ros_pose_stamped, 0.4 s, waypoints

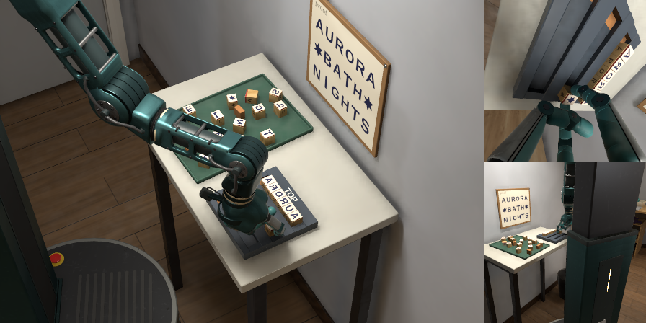R 494 -197 39, 43 20 -88, 80 36 47, 29, tips 0 30 107, 17 10 157, -16 9 156. Base. Camera 391 -1190 1357, 4 67 -74, 100 -8 -2
pose: {position: {x: 0.4937, y: -0.1971, z: 0.0395}, orientation: {x: 0.524, y: 0.816, z: 0.207, w: 0.129}}
gripper: {position: 0.0292}
thumb: {thumb_x: 0.0000, thumb_y: 0.0299, thumb_z: 0.1065}
index: {index_x: 0.0171, index_y: 0.0099, index_z: 0.1573}
middle: {middle_x: -0.0164, middle_y: 0.0095, middle_z: 0.1565}
base: {forward: 0.0000, left: 0.0000, turn_left: 0.000}

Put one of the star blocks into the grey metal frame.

pose: {position: {x: 0.4938, y: -0.1977, z: 0.0368}, orientation: {x: 0.525, y: 0.816, z: 0.207, w: 0.129}}
gripper: {position: 0.0146}
thumb: {thumb_x: 0.0000, thumb_y: 0.0298, thumb_z: 0.1066}
index: {index_x: 0.0061, index_y: 0.0039, index_z: 0.1534}
middle: {middle_x: -0.0049, middle_y: 0.0028, middle_z: 0.1516}
base: {forward: 0.0003, left: 0.0000, turn_left: 0.000}
